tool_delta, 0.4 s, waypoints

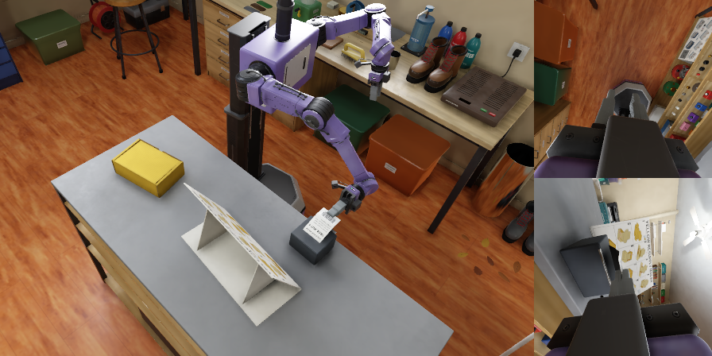R 291 1139 848, -70 -2 -71, 2 -100 1, 0. L 520 1043 1411, 12 99 -7, -56 0 -83, 29. Base. Camera 2065, 4 75 66, 100 -6 0

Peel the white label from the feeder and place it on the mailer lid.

R497568457521502499502 L500500500500501500500 B500500500
